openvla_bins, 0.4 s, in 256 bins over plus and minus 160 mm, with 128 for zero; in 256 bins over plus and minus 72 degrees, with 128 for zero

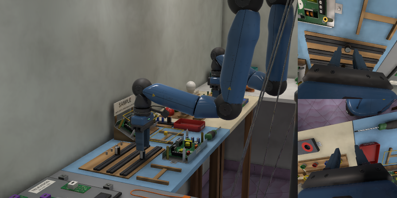R 326 11 2128, 1 97 24, -42 22 -88, 45. L -23 176 1687, 1 97 24, -43 22 -87, 36. Base. Camera 650, -1 -97 -24

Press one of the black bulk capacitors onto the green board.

128 128 128 128 128 128 123 127 145 132 128 128 128 99 128 128 128
